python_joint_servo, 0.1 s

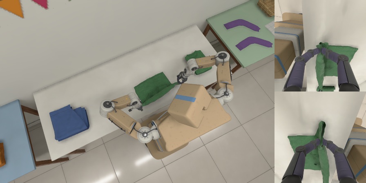R joints 86 41 -107 114 -65 -14 -20, 348 -239 112, 9 11 -99, -100 0 -9, 0, tips 0 -7 147, 0 8 148. L joints 92 35 -118 127 -57 -18 6, 284 194 112, 6 -16 -98, 98 18 3, 0, tips 0 10 144, 0 -7 144. Torso joints 570. Base. Camera -28 331 1512, 30 -12 -94, -43 -90 -2
right.servo_j([1.503, 0.719, -1.868, 1.992, -1.138, -0.249, -0.350])
right.gripper.move(0.000)
right.move_thumb(0.000, -0.007, 0.147)
right.move_index(0.000, 0.008, 0.148)
left.servo_j([1.598, 0.612, -2.066, 2.218, -0.989, -0.323, 0.103])
left.gripper.move(0.000)
left.move_thumb(0.000, 0.010, 0.144)
left.move_index(0.000, -0.007, 0.144)
torso.move(0.570)
base.move(0.000, 0.000, 0.000)

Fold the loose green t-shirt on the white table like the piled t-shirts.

right.servo_j([1.487, 0.718, -1.873, 1.986, -1.127, -0.262, -0.358])
right.move_thumb(0.000, 0.021, 0.130)
right.move_index(0.000, -0.030, 0.122)
left.servo_j([1.580, 0.608, -2.070, 2.208, -0.981, -0.338, 0.093])
left.move_thumb(0.000, -0.009, 0.134)
left.move_index(0.000, 0.021, 0.127)
